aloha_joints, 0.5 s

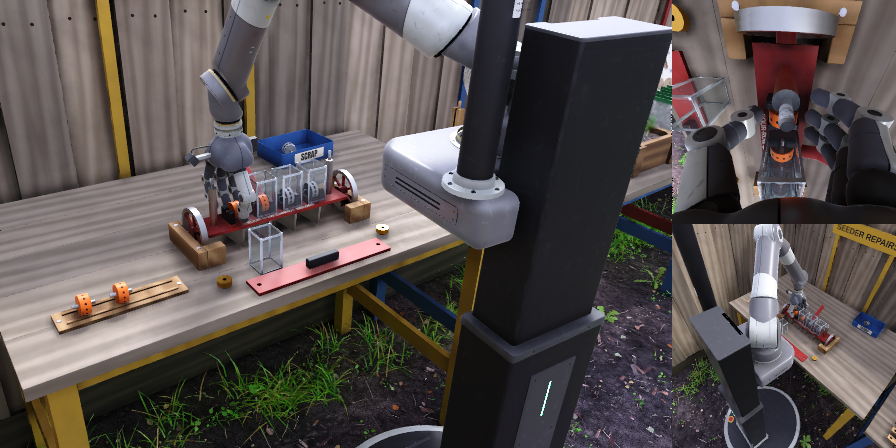R joints -53 53 -27 100 23 42 -8, 531 285 92, 1 -4 -100, 100 8 0, 57, tips 0 -41 176, 30 43 178, 0 40 178, -30 43 178. Torso joints 899. Base. Camera -634 756 719, 74 -48 -47, -52 -85 4
[-0.923, 0.930, -0.467, 1.743, 0.402, 0.728, -0.137, 0.37, 0.000, -0.041, 0.176, 0.030, 0.043, 0.178, 0.000, 0.040, 0.178, -0.030, 0.043, 0.178, 0.899, 0.000, 0.000, 0.000]

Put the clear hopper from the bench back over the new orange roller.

[-0.935, 0.895, -0.483, 1.754, 0.376, 0.756, -0.133, 0.38, 0.000, -0.042, 0.176, 0.030, 0.039, 0.178, 0.000, 0.041, 0.178, -0.030, 0.039, 0.178, 0.899, 0.000, 0.000, 0.000]
